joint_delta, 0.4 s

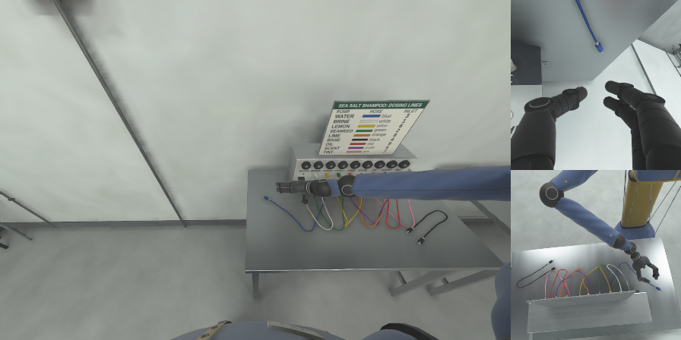R joints 81 58 -118 116 -3 -22 12, 771 -173 1031, 61 52 -61, -44 85 28, 29, tips 0 -27 177, 15 25 178, -15 25 178. Torso joints 925. Base. Camera 140 -10 1746, 73 -1 -68, -1 -100 -1

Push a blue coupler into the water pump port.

R454412499403532553472501t500500500i500501500m500500500 T499 B500500500
